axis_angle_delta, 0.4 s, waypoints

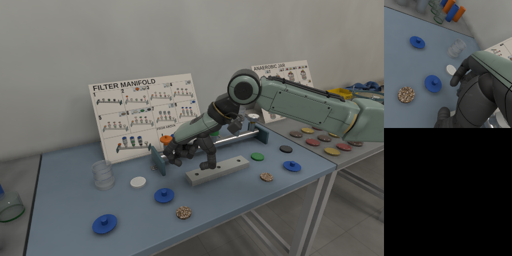R 593 219 108, 0 -1 -100, 92 39 -1, 30, tips 21 22 130, 22 91 131, 8 53 89, -13 48 79. Camera 293 628 473, 53 -73 -43, -81 -58 0

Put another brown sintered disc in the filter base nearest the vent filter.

position: -2.0 6.4 -2.0; rotation: 0.30 0.07 0.95 2.1; gripper: 3.0; thumb: 0.0 0.0 0.1; index: 0.0 0.0 0.0; middle: 0.0 0.0 0.0; ring: 0.0 0.0 0.0
